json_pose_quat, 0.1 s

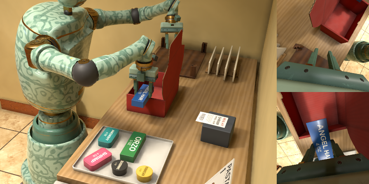R 518 -145 120, 0 0 -100, 100 -5 0, 50. L 553 270 178, 13 -41 -90, -96 -29 0, 32. Base. Camera 830 -1368 832, -23 84 -49, 96 27 2
{"right": {"position": [0.518, -0.145, 0.120], "rotation": [0.002, 0.725, 0.688, 0.000], "gripper": 0.050}, "left": {"position": [0.553, 0.270, 0.178], "rotation": [0.130, 0.783, -0.582, 0.177], "gripper": 0.032}, "base": [0.000, 0.000, 0.000]}

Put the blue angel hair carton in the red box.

{"right": {"position": [0.514, -0.091, 0.121], "rotation": [0.002, 0.728, 0.686, 0.000], "gripper": 0.041}}
